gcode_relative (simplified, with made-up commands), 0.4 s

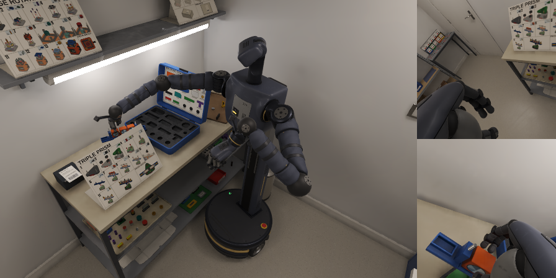R 621 -564 182, 1 -1 -100, -15 -99 0, 39, tips 15 20 125, 24 74 125, 6 74 125, -10 41 64, -22 39 58. L 438 202 388, -1 0 -100, -94 34 1, 21, tips 15 -29 125, 24 -65 125, 7 -65 125, -10 -41 66, -21 -39 60. Base. Camera 974 792 1192, -49 -60 -64, -79 62 2

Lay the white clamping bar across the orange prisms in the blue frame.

T1 G91 G1 X-0.7 Y0.2 Z30.5 A0.6 B-1.9 C-3.5 S39.1
T1 M100 (ring) 0.0 -1.0 0.8
T1 M100 (little) 0.8 -0.1 1.6
T2 G91 G1 X0.0 Y0.0 Z0.0 A0.0 B0.0 C0.0 S21.5
